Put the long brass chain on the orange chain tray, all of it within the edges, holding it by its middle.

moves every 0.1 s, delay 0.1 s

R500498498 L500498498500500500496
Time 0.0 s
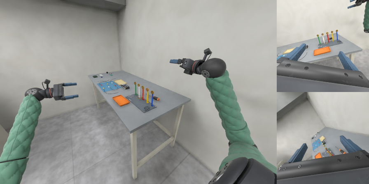C526 R562523401469507595590535527110e643624326 L387569405586507551543544421110e365634275

L505500501499500500500
L513503505498499501490
L524507510496498501500
L533511514494498502492
L540514518493498503500
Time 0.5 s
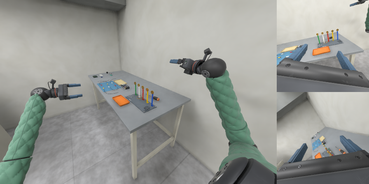C526 R562523401469507595590535527110e643624326 L395571408585510552544540420091e367635276

L543514520492497503491
L545514520492497502500
L546515521492497503492
L546515521492497503500
L546515521491497503491
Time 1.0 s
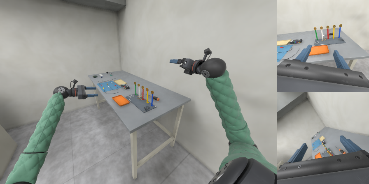C526 R562523401469507595590535527110e643624326 L418580420582523553546531417074e373635282

L546515520491497503500
R499498498 L547515520492497503492
L546515520492497503500
L545515520491497503492
L546514520491497503500
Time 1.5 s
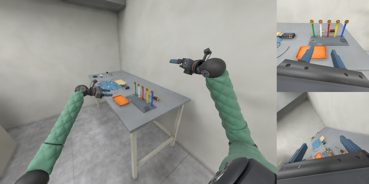C526 R561523401469507595590535527110e643623326 L443589431577535553549520415049e383631292

L546515520492497503491
L547515520492497503500
L547515520492497503492e529484524
L546515520492496503500e530482524
L544514520492496503493e532481523
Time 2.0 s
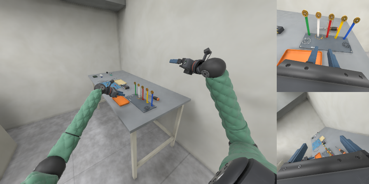C526 R561523401469507595590535526110e643623326 L467598442573547550552509415032e396625303

L542513518492497503500
L539512516493498502497
L531508512495498502500
L521505508496498501500
L511502504
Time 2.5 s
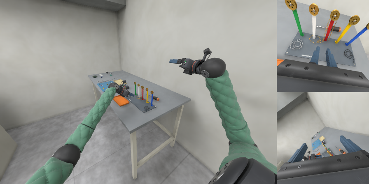C526 R561523400469507595590535527110e642623326 L487605451568556547556501417022e411617312

hold
hold
hold
hold
L501498499
hold
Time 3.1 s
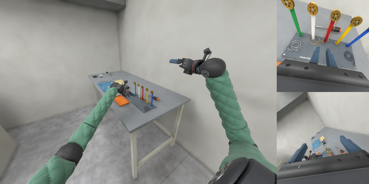C526 R561523400469507595590535527110e642623326 L489606452568557546556500417022e414616313

L500496498
L500496497
hold
R500498498
hold
L500498499
L505503503500500501500
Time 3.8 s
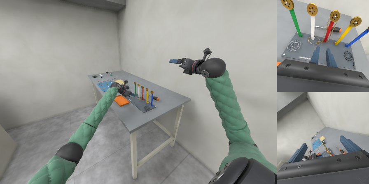C526 R561523400469507595590535527110e642623326 L489605452568557546556500417022e414616313

L512510507
L520517512
L522523515
L522521514
L519518512
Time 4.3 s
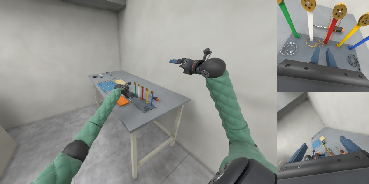C526 R561523400469507595590535527110e642623326 L497613457568558546556500417022e422615316

L516512510e523486510
L513507508
L510503506
L510503504e515485509
L507501502e509486507
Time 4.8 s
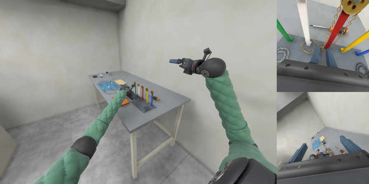C526 R561523400469507595590535527110e642623326 L505620463567558546556500417022e430611318

Le508490506
L499498498500500500500
hold
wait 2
L499497499
L498497498
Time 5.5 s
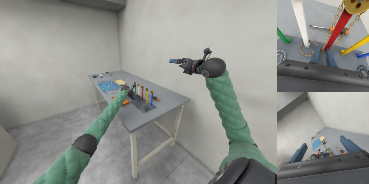C526 R561523400469507595590535527110e642623326 L507621464567558546556500417022e431609319

hold
L499498498
hold
hold
L500498498500500500478
hold
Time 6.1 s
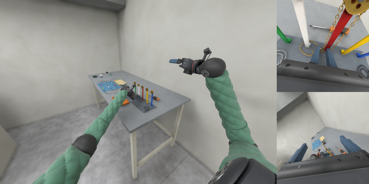C526 R561523400469507595590535527110e642623326 L506621464567558546556500417022e431609319

hold
hold
hold
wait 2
L495490495
L490481492
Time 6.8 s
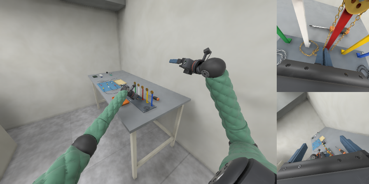C526 R561523400469507595590535527110e642623326 L506621464567558546556500417004e431609319

L486472490
L487465489500500500500
L490458492499498501500
L496452495498497502500e497473510
L500449495498497502500e499469511
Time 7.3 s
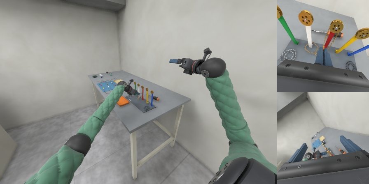C526 R561523400469507595590535527110e643623326 L501604460566559547558500419004e424607319

L502450493498497502500e501470510
L505452489498497502500
L508453486498497503500
L510456484499497503500
L510456483499497502500
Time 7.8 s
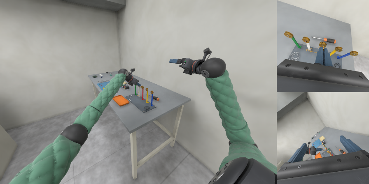C526 R561523400469507595590535527110e642623326 L503579455560564548563500422004e421594323

L508462486498497501500e504477506
L506465489498498501500
L503469493499498502500
L502473495499498502500
L501474497499498501500
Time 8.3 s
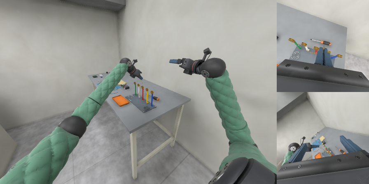C526 R561523400469507595590535527110e642623326 L507562450556567549566500425004e420584325

L500474497499498501500
L500473497499498501500
L500475498499497502500
L496482499498496503500
L491490500497495503500
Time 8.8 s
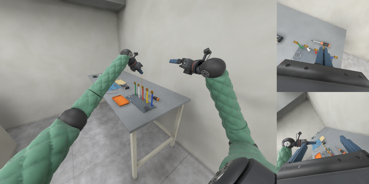C526 R561523400469507595590535527110e642623326 L507549450552570550569500428004e422574327

L485493502496494503500
L481494503495494503500
L476493505495494504500e509486501
L471493506496495504500e509487502
L465493508496495504500
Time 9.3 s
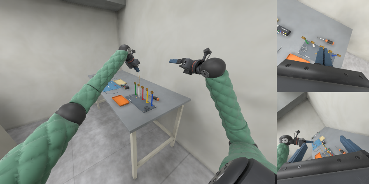C526 R561523400469507595590535527110e642623326 L498547452542576549576499436004e422567328

L460494510496494504500
L455493511496494504500
L452493511496494504500
L452493511496494503500
L453494512496495503500
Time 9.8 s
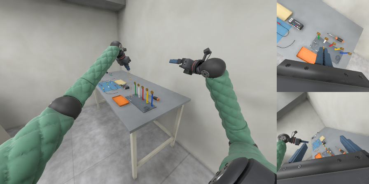C526 R561523400469507595590535527110e642623326 L475544459532583546583499444004e419558328

L455495511498497502500
L460497509
L464498508
L470498506
L476498505
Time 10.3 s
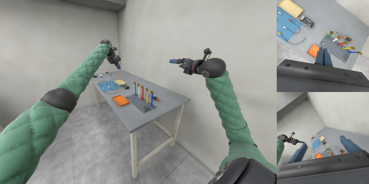C526 R561523400469507595590535527110e642623326 L454543466529585545585499447004e417549327

L481498503
L486498501
L490498500
hold
L499498497
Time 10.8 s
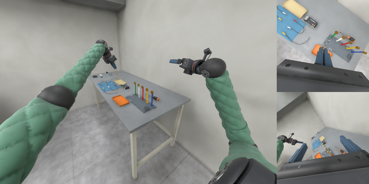C526 R561523400469507595590535527110e642623326 L446543468529585545585500447004e416545326

hold
hold
hold
hold
hold
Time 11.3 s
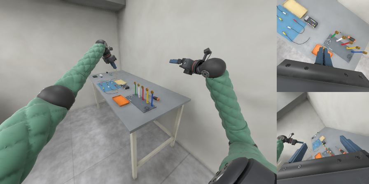C526 R561523400469507595590535527110e642623326 L446543468529585545585500447004e416545326

hold
hold
hold
hold
hold
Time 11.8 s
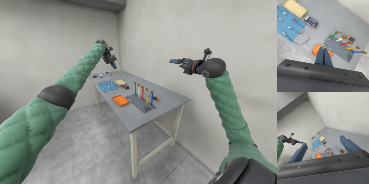C526 R561523400469507595590535527110e642623326 L446543468529585545585500447004e416545326

hold
hold
hold
hold
hold
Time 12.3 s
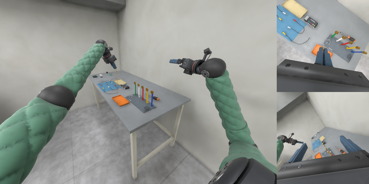C526 R561523400469507595590535527110e642623326 L446543468529585545585500447004e416545326

hold
hold
hold
hold
hold
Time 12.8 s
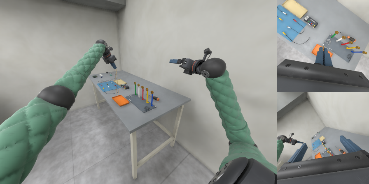C526 R561523400469507595590535527110e642623326 L446543468529585545585500447004e416545326

hold
hold
hold
hold
hold
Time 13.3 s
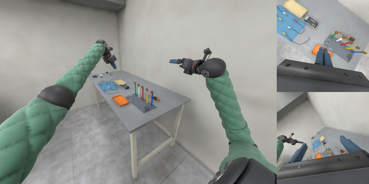C526 R561523400469507595590535527110e642623326 L446543468529585545585500447004e416545326

hold
hold
hold
hold
hold
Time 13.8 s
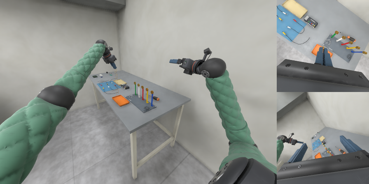C526 R561523400469507595590535527110e642623326 L446543468529585545585500447004e416545326

hold
hold
hold
hold
hold
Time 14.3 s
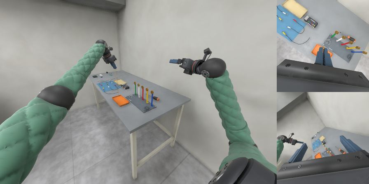C526 R561523400469507595590535527110e642623326 L446543468529585545585500447004e416545326

hold
hold
hold
hold
hold
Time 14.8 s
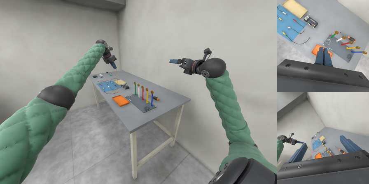C526 R561523400469507595590535527110e642623326 L446543468529585545585500447004e416545326

hold
hold
hold
hold
L501508497
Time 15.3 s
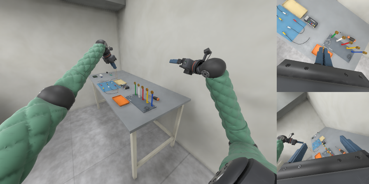C526 R561523400469507595590535527110e642623326 L446543468529585545585500447004e416545326

L501518497
L500530498e503516503
L501536498500500500500e501520502
L502540497e500525501
L504538495500499500500
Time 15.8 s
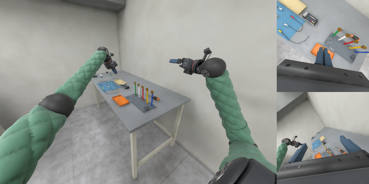C526 R561523400469507595590535527110e643623326 L447557468528585545585500447004e413554326

L506539491
L507539489
L507538488
L508539487
L508538487e499529496
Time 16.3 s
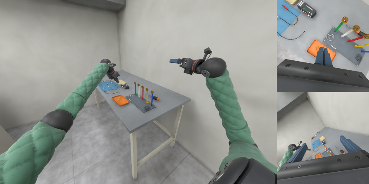C526 R561523400469507595590535527110e643623326 L450579464527585545585500448004e407574324

L507538488
L508538487
L508539487
L508539487
L508538487e502526493
